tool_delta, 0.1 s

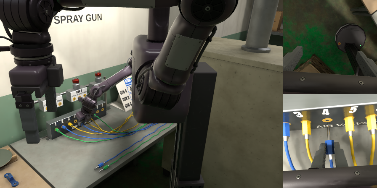R -357 776 1298, -38 86 33, 65 0 76, 16. L -190 241 413, 0 100 0, -7 0 100, 110. Base. Camera 846, 1 40 92, 100 -3 0

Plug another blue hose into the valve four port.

R502500501500499501484 L500500500500500500500 B500500500
